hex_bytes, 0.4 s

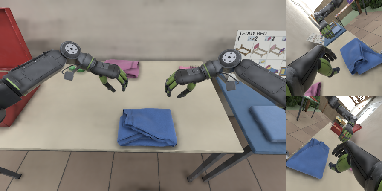R 130 424 385, -31 95 0, -95 -31 1, 31, tips 15 24 124, 21 70 125, 4 70 125, -12 70 122, -28 72 109. L -109 429 423, 26 97 -1, -97 26 2, 30, tips 15 -25 124, 21 -70 125, 4 -69 125, -13 -70 122, -28 -72 109. Base. Head 0 48. Camera 614, 0 74 67, 100 0 0

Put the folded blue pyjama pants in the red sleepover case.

90975F8E67A680C7F67FF8007A080080085E80080085E8008008597FA8008598009AA8318C49727FA8041537FE97180280169F8057FF69480580069A7FF8036CA7D2800800800800800
